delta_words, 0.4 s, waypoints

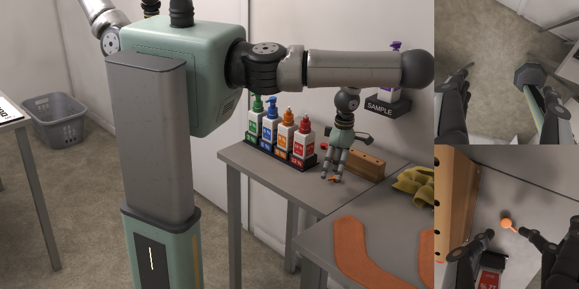R 376 806 1293, -1 100 0, -47 0 -88, 42, tips 0 -31 145, 23 103 129, 0 29 147, -23 102 129. L -259 562 1757, 0 100 0, 85 0 -53, 126, tips 0 76 145, 23 -74 147, 0 -74 147, -23 -74 147. Base. Camera 1720, -2 48 88, 100 3 0

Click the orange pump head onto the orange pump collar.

R down 25 away 2 close 1t500500500i500500500m500500499r500500501 L right 1 B500500500
